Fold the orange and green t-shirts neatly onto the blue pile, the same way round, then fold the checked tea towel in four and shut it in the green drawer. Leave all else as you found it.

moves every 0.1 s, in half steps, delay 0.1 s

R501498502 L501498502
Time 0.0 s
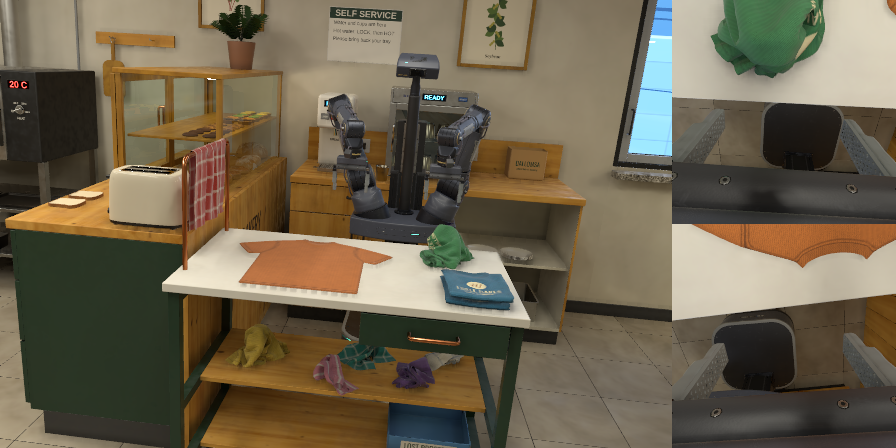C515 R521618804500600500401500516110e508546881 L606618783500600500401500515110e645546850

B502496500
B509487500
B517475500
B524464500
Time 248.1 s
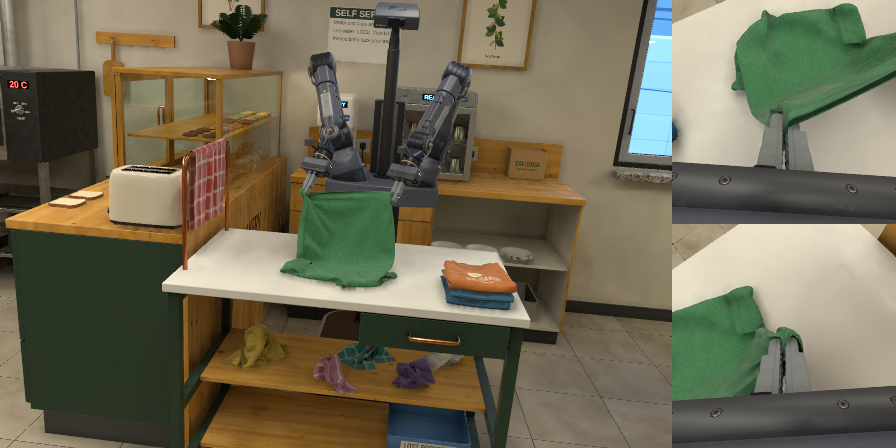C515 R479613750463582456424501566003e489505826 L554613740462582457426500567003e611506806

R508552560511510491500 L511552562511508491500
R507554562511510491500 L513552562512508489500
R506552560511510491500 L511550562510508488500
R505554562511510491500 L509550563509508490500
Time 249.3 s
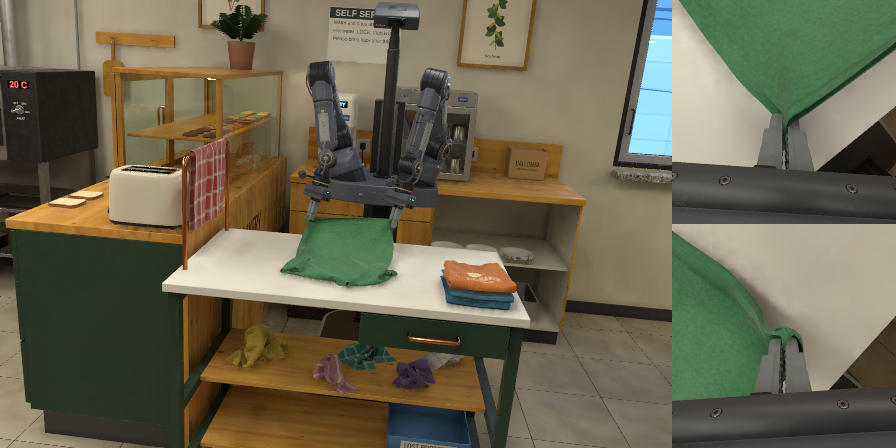C515 R484645787478596483440500580003e487513814 L560645777478596483440501580003e589513800

R504532545508510488500 L508532544509508490500
R504534545508508488500 L510532545510510488500
R504534543509508490500 L509532542507510490500
R504522530506506493500 L506520529504506493500
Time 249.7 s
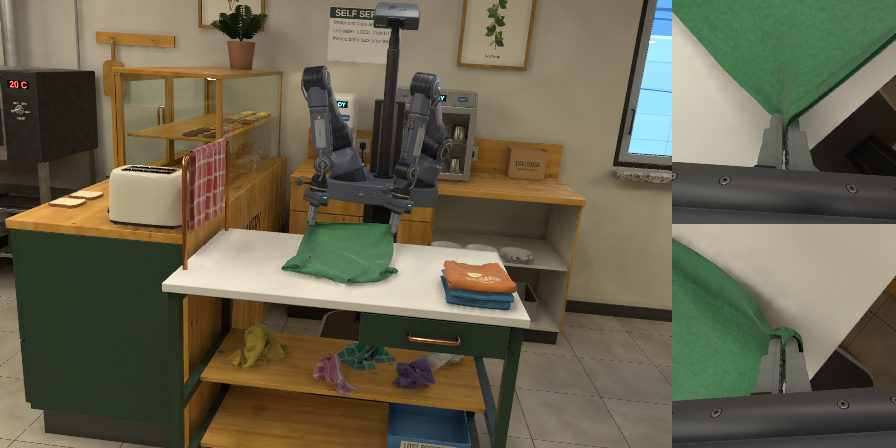C515 R485652796485598490446501584003e482518811 L562653786485598490445500584003e581517799

L505506512
hold
hold
hold
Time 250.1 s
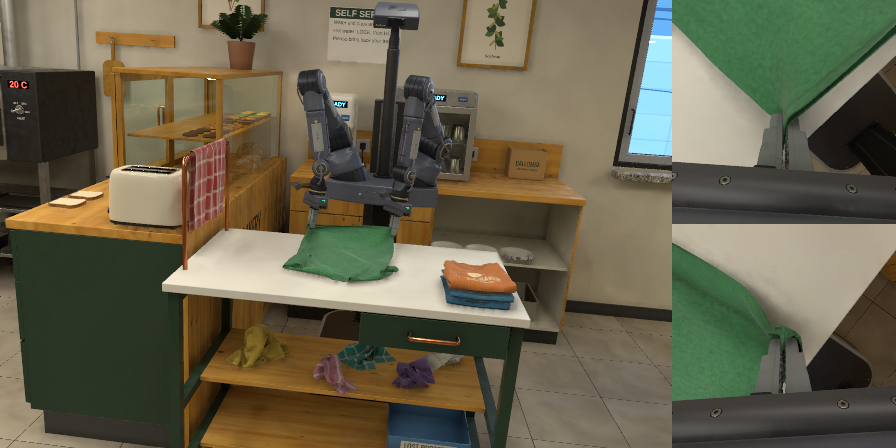C515 R485655800488599493448500586003e480520810 L563655790488599492448500585003e576519799

L499498502
hold
hold
hold
R502512509501500498500 L504512507502500499500
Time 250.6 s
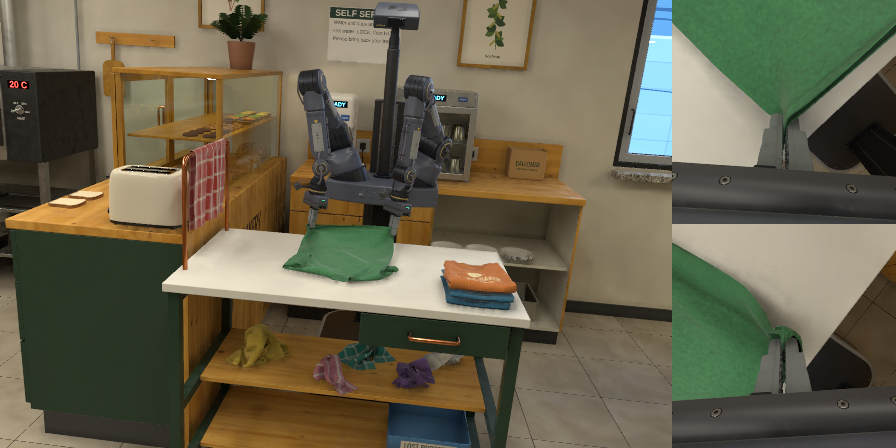C515 R485655800488599493448500586003e480520810 L563655790488599492448500585003e576519799

R501524517503500497500 L504524516504500495500
R501528519504500495500 L503528518504500495500
R501524517504500495500 L503524518504500495500
R502516513 L505514512
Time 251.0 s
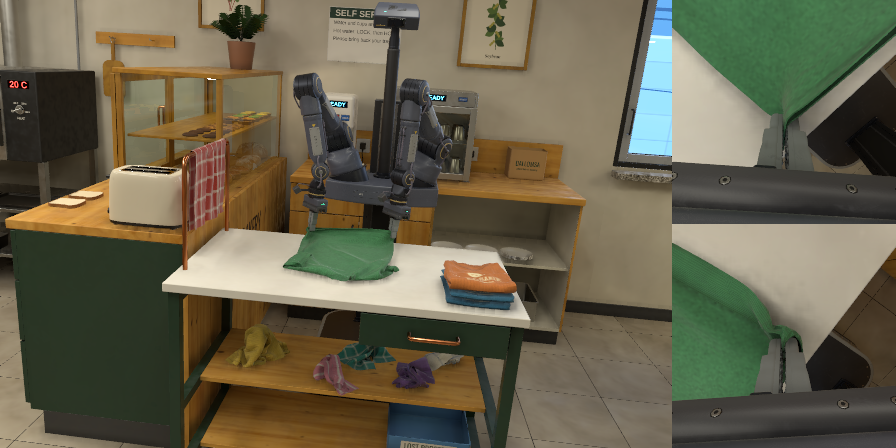C515 R486660802491599495448500586003e475525808 L563660792491599494447500585003e572523798

L505504506
R501498502500500500500 L503500503
R501498502
hold
